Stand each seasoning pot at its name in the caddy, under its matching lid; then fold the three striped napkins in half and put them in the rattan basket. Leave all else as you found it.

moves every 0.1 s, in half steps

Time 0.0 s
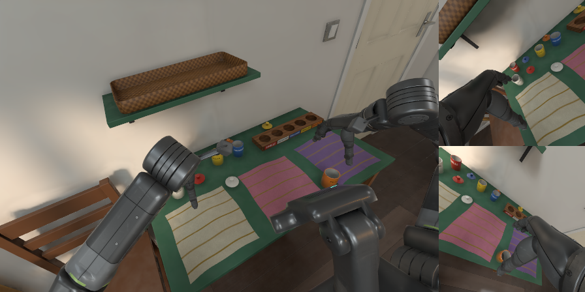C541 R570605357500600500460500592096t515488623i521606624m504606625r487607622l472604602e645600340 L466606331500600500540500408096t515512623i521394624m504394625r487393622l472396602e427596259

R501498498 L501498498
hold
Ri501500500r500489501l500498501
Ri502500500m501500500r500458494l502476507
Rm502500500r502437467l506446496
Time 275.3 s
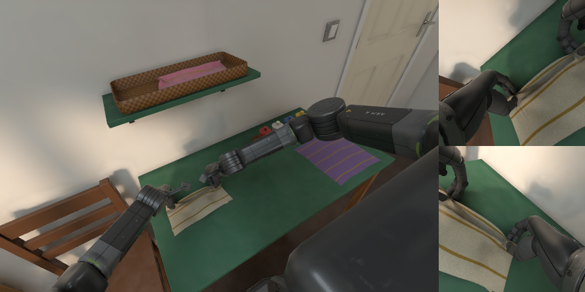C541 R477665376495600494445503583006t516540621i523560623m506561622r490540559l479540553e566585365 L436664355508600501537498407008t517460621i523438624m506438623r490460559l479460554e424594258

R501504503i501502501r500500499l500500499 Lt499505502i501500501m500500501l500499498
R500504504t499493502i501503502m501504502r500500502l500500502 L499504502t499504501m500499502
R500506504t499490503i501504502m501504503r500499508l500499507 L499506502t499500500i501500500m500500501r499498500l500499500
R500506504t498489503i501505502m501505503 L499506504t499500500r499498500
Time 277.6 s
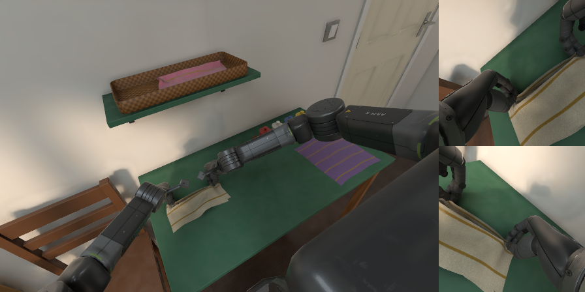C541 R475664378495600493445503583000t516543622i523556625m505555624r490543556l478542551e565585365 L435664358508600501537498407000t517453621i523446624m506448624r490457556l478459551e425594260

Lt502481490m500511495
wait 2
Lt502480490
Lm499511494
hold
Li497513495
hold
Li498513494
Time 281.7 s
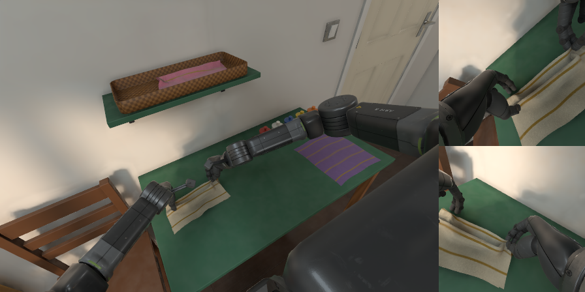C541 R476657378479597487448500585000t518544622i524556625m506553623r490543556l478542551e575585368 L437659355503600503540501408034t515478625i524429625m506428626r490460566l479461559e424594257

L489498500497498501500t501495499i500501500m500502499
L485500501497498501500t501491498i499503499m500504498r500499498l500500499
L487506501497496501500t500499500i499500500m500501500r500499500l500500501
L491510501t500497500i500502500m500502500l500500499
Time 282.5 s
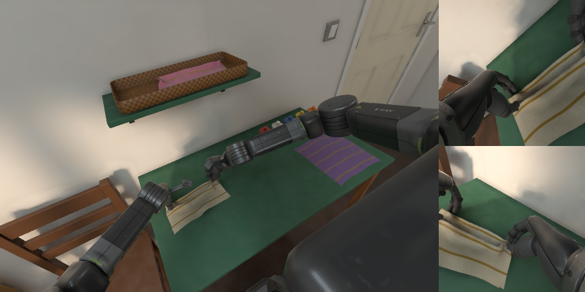C541 R476657378479597487448500585000t518544622i524556625m506553623r490543556l478542551e575585368 L434662355502600500542500409021t515470624i524433625m506433625r490460565l478461559e424594258

L503498499
hold
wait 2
L503500499
L503502499
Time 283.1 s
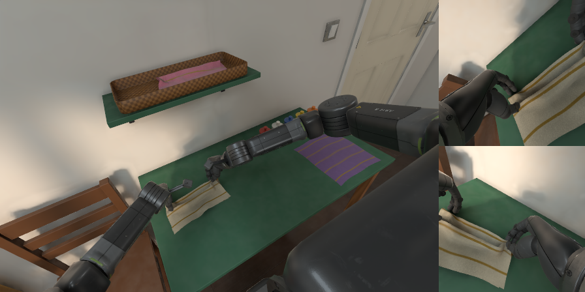C541 R476657378479597487448500585000t518544622i524556625m506553623r490543556l478542551e575585368 L434662355502600500543499410025t515473624i524432625m506433625r490460566l478461559e424594258

L503504499
L502504501
L502506501
L501506498
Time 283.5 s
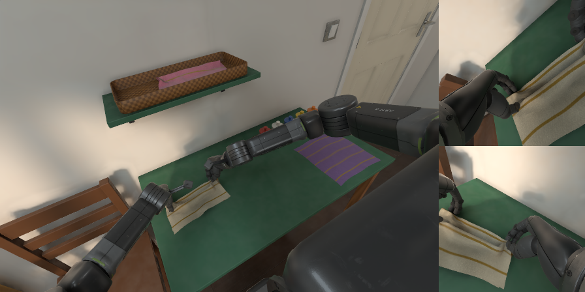C541 R476657378479597487448500585000t518544622i524556625m506553623r490543556l478542551e575585368 L434664355502600500543499410026t515473624i524432625m506433625r490460566l478461559e425595258

L501504498
L501506498i500501500m500502500
Lt500499500m500501500r500500499
L501506498t500493499i499503500m500503499r500499498l501500499
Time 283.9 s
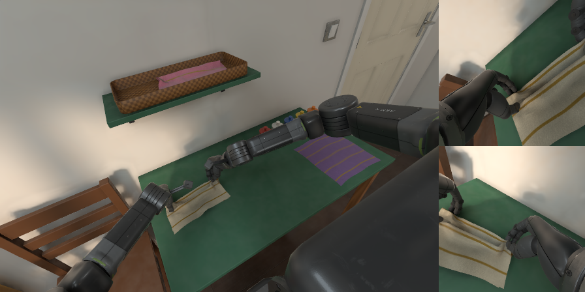C541 R476656378478597487448500585000t518544622i524556625m506553623r490543556l478542551e575585368 L434664355502600501543500410025t515474624i524433625m506434625r490460566l478461559e425595258

L500506500t501484496i499507498m500507497r500500497l501500497
Lt502477493i499509497m499510496r500500497
L499504502t503477492i499510497m499510496r500500497l501500497
L499502502t502482493i499510498m499509497r500500497
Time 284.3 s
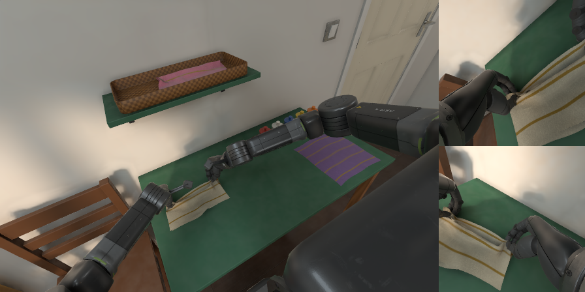C541 R476657378479597487448500585000t518544622i524556625m506553623r490543556l478542551e575585368 L433664356502600500543499410000t516456619i523441623m506443622r490460562l479461556e425595259

Li499509498m500508498r500500497l500500498
R503498499 L502502501t502485493i498509497m500509497r500500497l500500498
L501504503t502484492i498511496m500510496l500499498
Lt502483492r500499497l500499498
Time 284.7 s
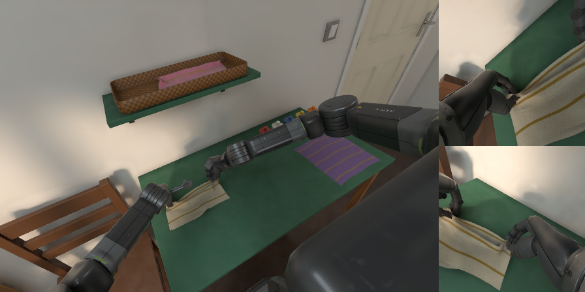C541 R476657378478597487448500585000t518544622i524556625m506553623r490543556l478542551e575585368 L433664356502600501543500410000t516456620i523443623m506444623r491460559l479460553e425595259

L499504502m500511495
Lt502482492i499511496l500499499
Lm499511495r499499499l500499499
Lt502481491i498511496
Lt502480491m498511495r500499499l500499499
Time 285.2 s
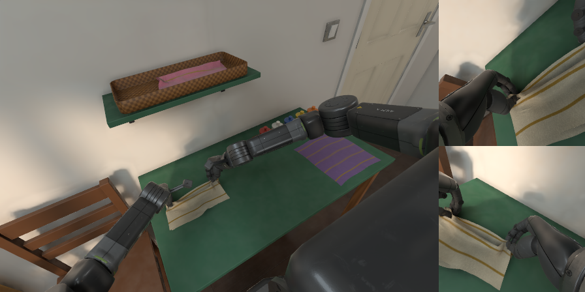C541 R476657378478597487448500585000t518544622i524556625m506553623r490543556l478542551e575585367 L433664357502600501543500410000t516456621i524444624m506445624r490459557l478459551e425595260

Lr500498499
Li498511496m500512494
hold
Lt503479490i498512496
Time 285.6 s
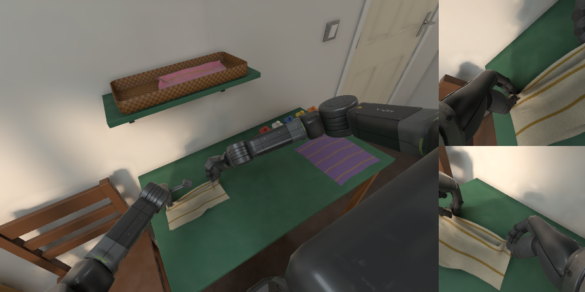C541 R476657377478597487448500585000t518544622i524556625m506553623r490543556l478542551e575585367 L433664357502600501543500410000t517456621i524444624m507445624r490457556l478458551e425595260

Lm498512494
Lt502478490i497512495
L501506498499500502500m498513494
Li497512495
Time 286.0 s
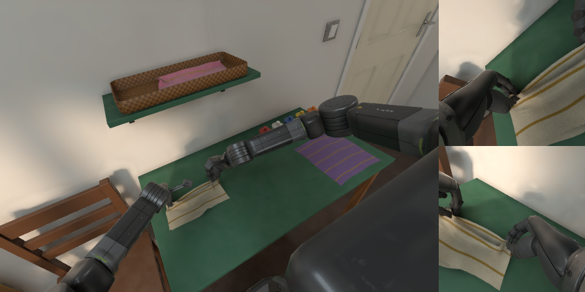C541 R476657378478597487448500585000t518544622i524556625m506553623r490543556l478542551e575585368 L433664357502600501543500410000t516456622i524445624m506445625r490457556l478458551e425595260

Lt503477489
Li497513495
R501494498 L499502497500500500500m500513493
R501488498501502498500 L500492496501500498500m500514493
R501478498504506495500 L500476496
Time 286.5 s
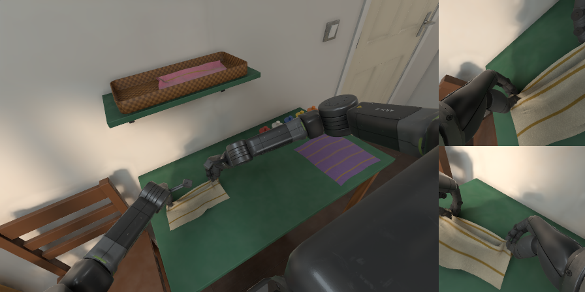C541 R476656377479597487448500586000t518544622i524556625m506553623r490543556l478542551e575584368 L433664357502600501543500410000t518456622i524445625m509445625r490457556l478458551e425595259

R503466497505508491500e486476508 L500456496501498496500t501476488i497514494
R505450491506508489500e486466510 L503436493504498495500
R509438486506508489500e489462511 L507422488504498495500i496514494
R512426479507508492500e496464509 L510414485504500495500
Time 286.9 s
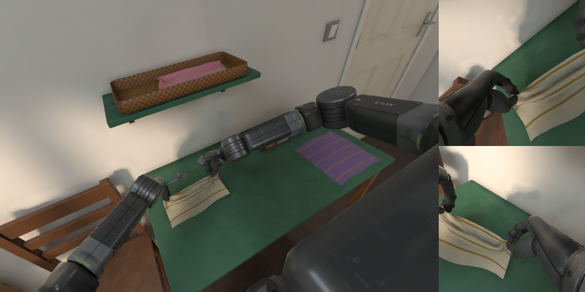C541 R477645376485599493454500589000t518544622i524556625m506553623r490543556l478542551e572579369 L434651355505600503544501410000t518456622i525445625m510445625r490457556l478458551e422591256

R517422477506506496500e502460511 L513414482503500497500
R520420475e508458512 L515414478504498500500
R520422475503500499500e510458512 L519418473
R519420473504498501500e513460511 L521416472502498501500
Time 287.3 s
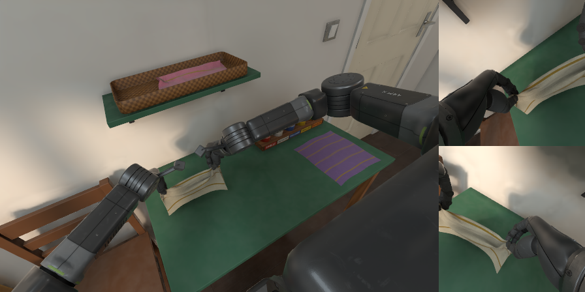C541 R480630371486599496455497589000t518544622i524556625m506553623r490543556l478542551e574570372 L436634350506600506545503411000t518456622i524445625m510445625r490457556l478458551e418585251

R521420474504498501500 L521418472502500501500
R519418477504498501500 L521418474504500501500
R518420481504500501500 L520418475504500501500
R515420484506500502500e507458505 L519418479504498501500
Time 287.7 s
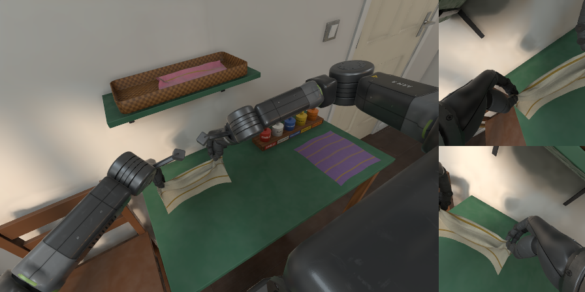C541 R484614367484599499455494589000t518544622i524556625m506553623r490543556l478542551e577563374 L440618345505599509545506411000t518456622i524445625m510445625r490457556l478458551e416579248

R513418488506498502500e507452505 L517414483506498502500
R512416492506498502500e507452503 L516414487505500504500
R513418494505498504500e510458502 L514414490505500504500
R512416496507500505500e508456501 L513414494507500505500
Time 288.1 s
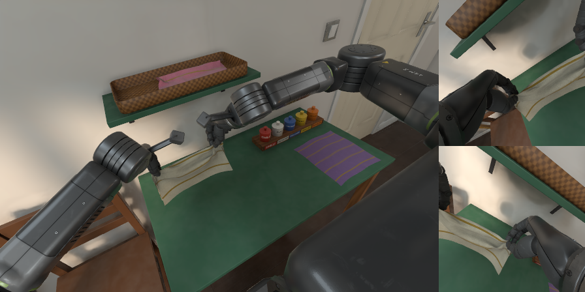C541 R486598366482598503454489588000t518544622i524556625m506553623r490543556l478542551e579554374 L442601343502599513546510412000t518456622i524445625m509445625r490457556l478458551e414573247

R511418498507500503500e508458501 L512416496507498503500
R510416497507500503500e505454498 L512414496507498503500
R510414497507498505500 L511410498507500505500
R511416498507498505500 L511414498507500505500
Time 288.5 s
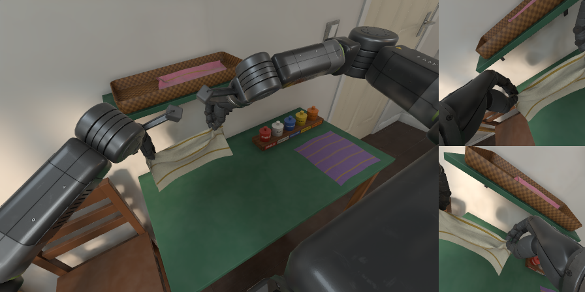C541 R487581365479598508454483587000t518544622i524556625m506553623r490543556l478542551e580545374 L444584343500598518546516413000t518456622i524445625m509445625r490457556l478458551e413567250

R513420500507498503500 L513418499507500505500
R512418502507500503500 L513414500507500503500
R511418504507500505500 L512414502509500505500
R511418506509500505500e512458492 L511414504509498505500
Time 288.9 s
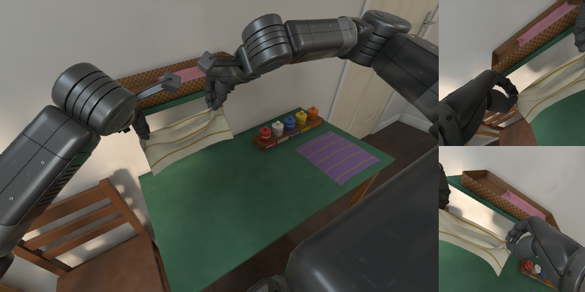C541 R488567366477597512454479586000t518544622i524556625m506553623r490543556l478542551e582538373 L446569343497597523546522414000t518457622i524445625m509445625r490457556l478458551e413561255

R510418508509500505500e512456490 L512416507509498505500e501464530
R512418509509500505500 L514414509509500504500e505460532
R511418511509500505500 L511414511509500505500e508456531
R509422516509500504500 L510418514509500505500
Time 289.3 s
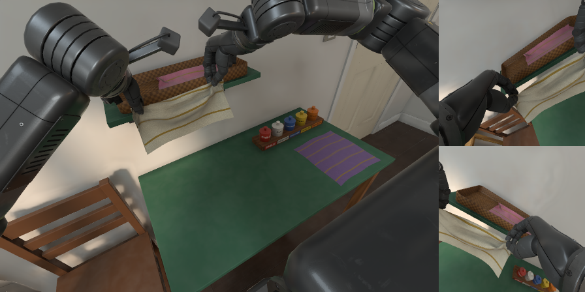C541 R490549369474595519455471584000t518544622i524556625m506553623r490543556l478542551e585529371 L447551346493595529545529416000t518457622i524445625m509445625r490457556l478458551e414554261

R504424523509500504500 L505420521509500505500
R496432535509500505500 L498428533509500505500
R487444546509500505500 L487442546509500505500
R480460552507500505500 L480458554507500503500
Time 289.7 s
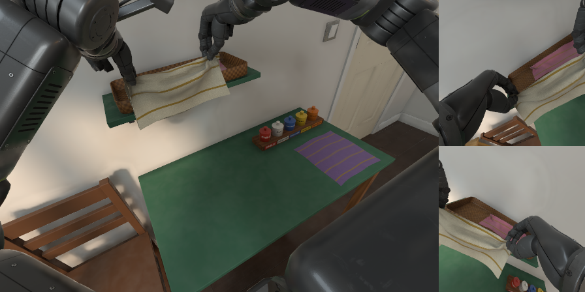C541 R488536377471593524456465583000t518544622i524556625m506553623r490543556l478542551e585525370 L446538353490593534544535417000t518457622i524445625m509445625r490457556l478458551e417547268

R477476551 L477476551506500502500
R479490539504498501500 L480488542
R488496527504500501500 L487496529504500501500
R494496515 L494496517
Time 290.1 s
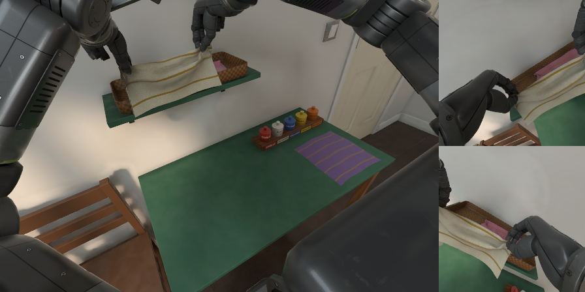C541 R484534385470592526456463582000t518544622i524556625m506553623r490543556l478542551e583526370 L442536362490593536544537418000t518457622i524445625m509445625r490457556l478458551e419546273

hold
R502498501
hold
Lm496514492
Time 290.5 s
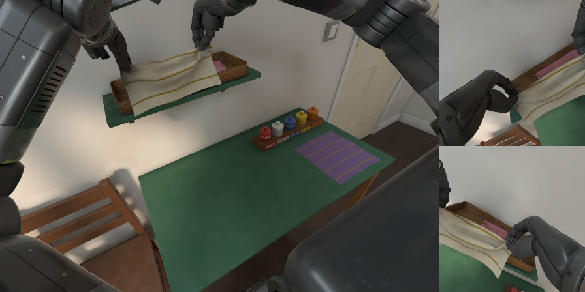C541 R484534385470592526456463582000t518544622i524556625m506553623r490543556l478542551e583526370 L442535362490592537544537418000t518457622i524445625m509445625r490457556l478458551e419547273

hold
hold
hold
hold
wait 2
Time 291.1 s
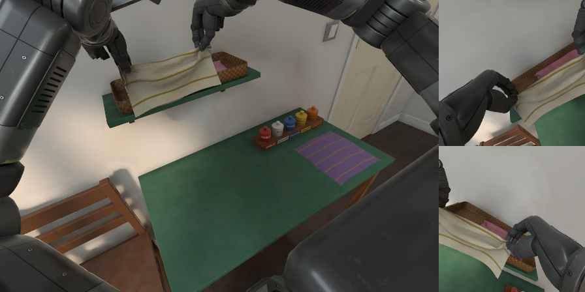C541 R484534385470592526456463582000t518544622i524556625m506553623r490543556l478542551e583526370 L441536362490592537544537418000t517456622i524445625m506446625r490457556l478458551e419547273

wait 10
R501500503e503496499 L499500502
R498504506 L497504507
R495510513 L494508515
R492514521 L492512522
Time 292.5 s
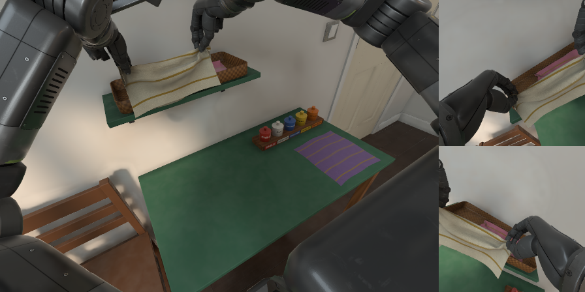C541 R483536387470592526456463582000t518544622i524556625m506553623r490543556l478542551e582526370 L441537364490592537544537418000t517456622i524445625m506446625r490457556l478458551e419547274

R490518526 L489516528
R489522530 L488520532
R487522529 L488520532e504504508
R487522529 L486520531e504506508
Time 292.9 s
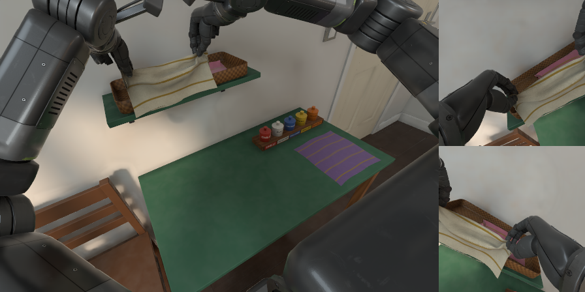C541 R481540392470592526456463582000t518544622i524556625m506553623r490543556l478542551e581529371 L438540369490593537544537418000t517456622i524445625m506446625r490457556l478458551e420549276

R486520531 L486518531502498501500
R486522531 L484522530
R484522530 L484520530
R486522531 L484522532
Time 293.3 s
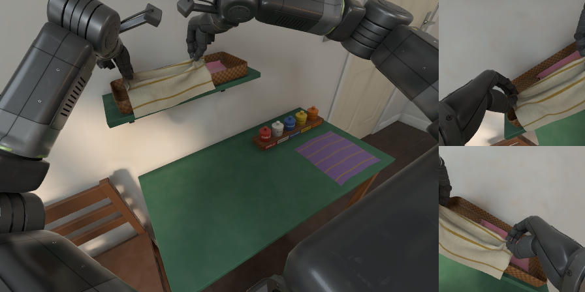C541 R477545399470592526456463582000t518544622i524556625m506553623r490543556l478542551e579533371 L434545377490592537544537419000t517456622i524445625m506446625r490457556l478458551e421551278

R484520530 L486522531
R484522530 L486522531
R485522529 L486522531
R487522529e487510500 L484522530
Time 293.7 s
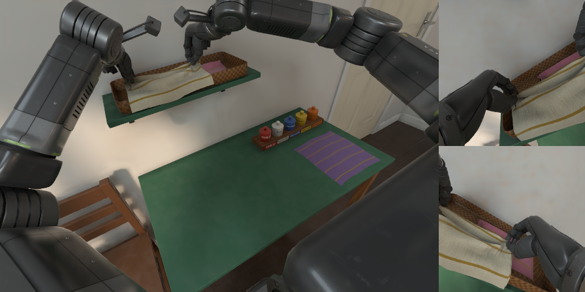C541 R474549405470592526456463582000t518544622i524556625m506553623r490543556l478542551e576536372 L431550383490592537544537419000t517456622i524445625m506446625r490457556l478458551e422554281

R486520531 L485522529
R486518531 L485522529
R484518532 L484520530
R483516534502500501500 L485520533
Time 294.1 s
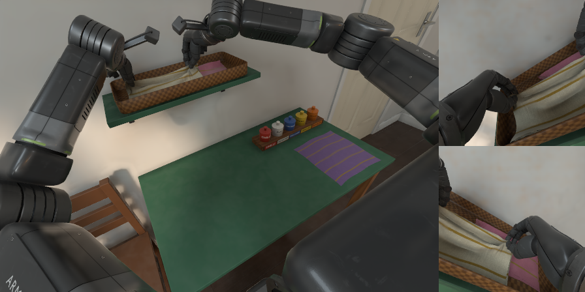C541 R470554412470592526456463582000t518544622i524556625m506553623r490543556l478542551e572538371 L427555390490592537544537419000t517456622i524445625m506446625r490457556l478458551e424556284

R483514534 L485518533
R485510533 L484516530502500501500
R488506527503500503500 L488512526
R490504520 L490510520503500503500e507500509
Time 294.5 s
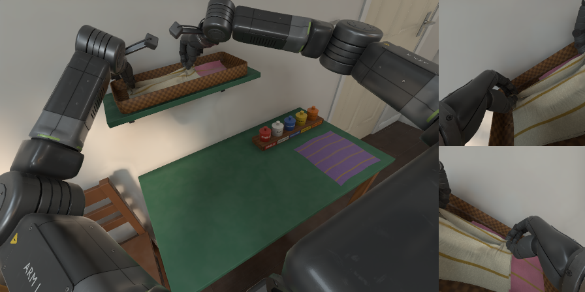C541 R466557418470592526456463582000t518544622i524556625m506553623r490543556l478542551e568540371 L424559396490592537544538419000t517456622i524445625m506446625r490457556l478458551e426557287

R494504515 L492506514
R496500509502500501500 L496500509
R499500504 L500500504
hold
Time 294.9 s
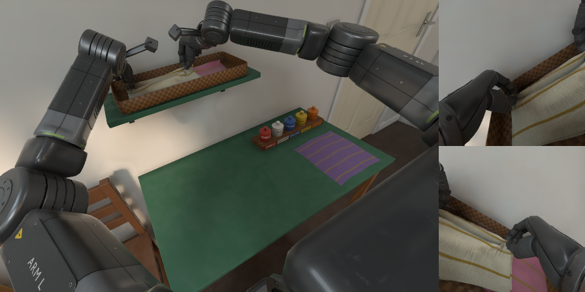C541 R465558422469591527456461581000t518544622i524556625m506553623r490543556l478542551e566541370 L422560399489592538544539419000t517456622i524445625m506446625r490457556l478458551e427556288

hold
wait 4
R505496498 L503496497
hold
hold
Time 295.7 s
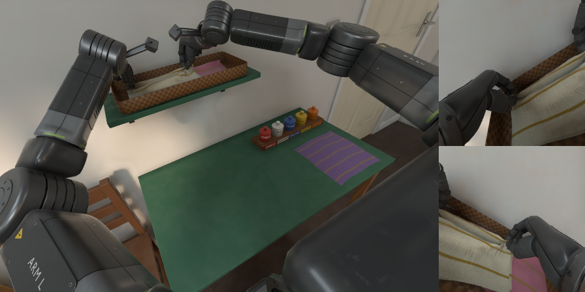C541 R465558422469591527456461581000t518544622i524556625m506553623r490543556l478542551e567541370 L422560399488592538544539419000t517456622i524445625m506446625r490457556l478458551e427557288

hold
R501498498 L503498499502500501500
R500498500502500501500t500516493i498490496m499494497r500499502l500499501 Lt501484493i498510496m499510495r500501502l500501501
R500498500t498501499i499498499m500502500r500499504l501498505 L502500501503502499500t499499499i499502498m500501498r500501503l501501503
R500500500502500501500t497491502i499502500m500506502r500497507 L500498500503502499500t498508502i500498500m500496500r500502508l501502507
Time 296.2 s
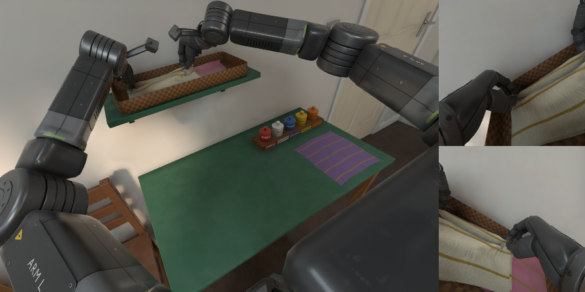C541 R465558422469591528456460581000t518544622i524556625m506553623r490542557l478541552e566541370 L422560399488591539544540419000t517456622i524445625m506446625r490458557l478459551e427557288

R500498500502500501500t497486502i500507500m500510502r500498507l501499506 L500498500504500501500t498514502i500493500m500491500r500501505l500501504
R502498501504500501500t498489502i500505501m500506502 Lt498512502i500495501m500493501
R504496501503500503500t500491501i500507501m500506501l500500502 L502496501504500501500t500509501i500493501m500493501r500500502l500500502
R504496501503500503500t500497500i500503500m500503500r500500502l500500501 L500496500504500501500t500503500i500497500m500498500
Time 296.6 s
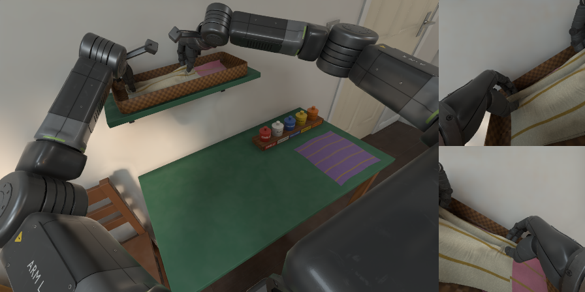C541 R464558422468590530457458580017t515531624i524563625m506563625r490540565l479539559e567541370 L422560399488590541543542420017t514470624i524438625m506437625r490459563l478460557e427558288

Rt500495500i500505500m500505500r500500501 Lt501504500i500495500m500496500r500500502
R503496499504500501500t500497500i500503500 L503496499503500503500t500503500m500497500r500500502l500500501
hold
R503498499 Lr500501501
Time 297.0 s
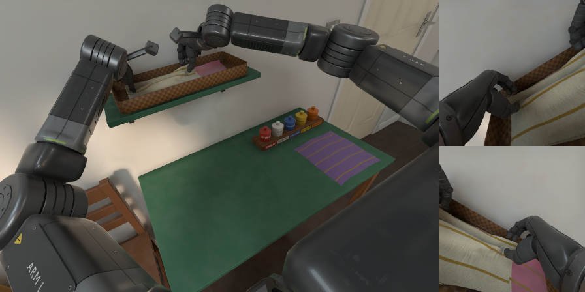C541 R464557423467589531457456579026t515527624i524567625m506567625r490540566l479539559e567542371 L422560400487589543543544421025t515473624i524433625m506433625r490459566l478460559e426558287

Ll501501501
L501496498
R503492499 L501492498
R504486500t500499500i500501500 L501486498t500501500i500499500m500499500
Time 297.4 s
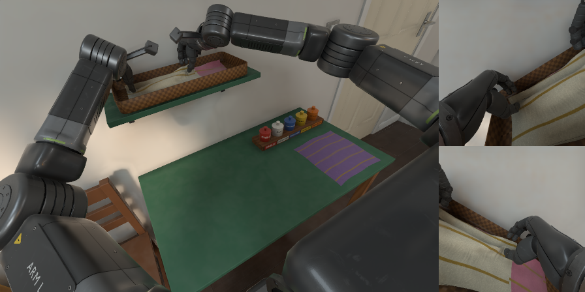C541 R464557423467589531457456579026t515527624i524567625m506567626r490540566l479539559e567542371 L421559400487589543543544421026t515474624i524433625m506433625r490460566l479461560e426558287

R504482500502500501500 L501482498502500501500
R505484498m500501500 L501482498
R505484498 L500482496
R507484498501500503500t500499500 L501482496i500499500
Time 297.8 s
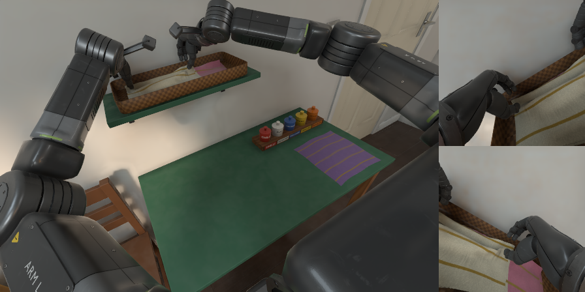C541 R465554423467589532457455579027t515526624i524568625m506568626r490540566l479539559e567540370 L421556399487589544542545421028t515475624i524432625m506432625r490460566l479461560e427557287

R508480495 L504478491
R511478487500500500500i500501500e509486499 L509474486t500501500m500499500
R513476483499500497500e505480498 L511468481
R513476482 L510468478498500499500
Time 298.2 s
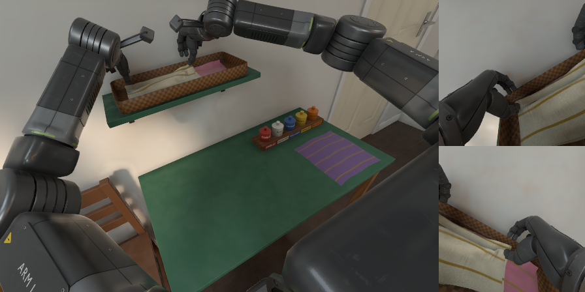C541 R466551421467589532457455579028t514525624i524569625m506568626r490540566l479539559e569538370 L422552397487589544542545421029t515475624i524431625m506431625r490460566l479461560e426555287

R513474482498500499500 L510470480
R513476482496500499500t501499500m500501500 L509470482496500499500
R513476483496500499500 L511470483
R511476483 L511472483
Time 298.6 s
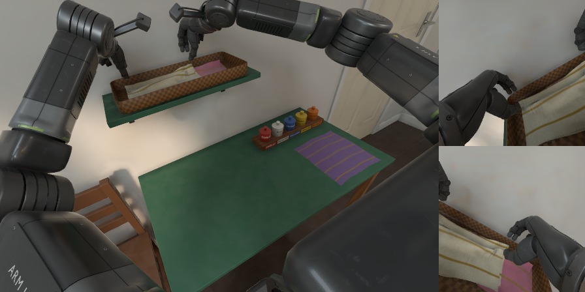C541 R469546418468590531457457580030t515524624i524569625m506569626r490540566l479539559e571535370 L424546393488590542543543421029t515475624i524431625m506431625r490460566l479461560e426552286

R509484488 L509482488498500499500
L505490493
hold
hold
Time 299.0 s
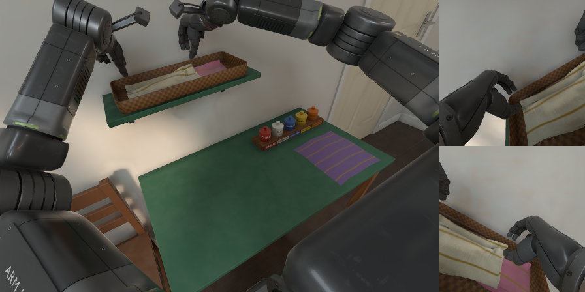C541 R469544417468590530457458580030t515524624i524569625m506569626r490540566l479539559e571534370 L424544392488590541543542420029t515475624i524431625m506431625r490460566l479461560e425551286

hold
R511494489498500499500i500501500 L510496491t500501500i500499500m500499500
R519492479t500499500m500501500 L519494479t500502500i500498500m500498500
R532488465498500499500i500501500 L530490464498500499500e489494483
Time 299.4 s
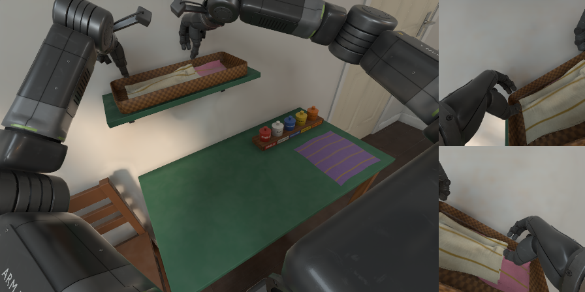C541 R471544414468590530457458580031t515524624i524570625m506570626r490540566l479539559e573534370 L426544390488590541543542420032t515476624i524430625m506430625r490460566l479461560e425551285

R543488454496500499500t500498500i500502500m500502500 L544488452496500499500t500502500i500498500m500498500e488492481
R555488444494500498500 L555488444494500498500e488490481
R564494438495500496500t500497500i500502500m500502500e558488505 L566492439493500497500t500502500i500498500m500498500
R569500441493500495500t500498500 L570496439493500495500
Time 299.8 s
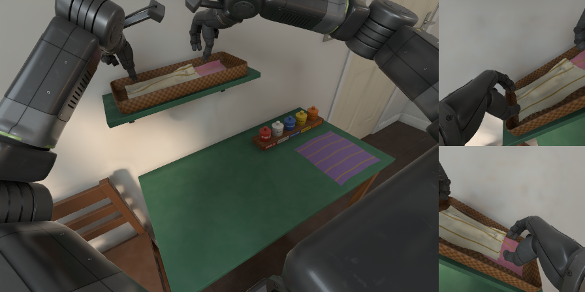C541 R480543405469591527456461581035t515522624i524572625m506572626r490540566l479539559e582533372 L435543380489592538544539419035t514478624i524428626m507428625r490460566l479461560e422549281

R575500443493500495500t500498500i500502500m500502500 L575500443493500495500t501502500i500498500m500498500
R577512448491500496500 L577512448493500495500
R580516453491500495500t500498500i500502500m500502500 L580516453491502496500t500502500
R580522457491500495500 L580520457491502496500i500499500m500499500
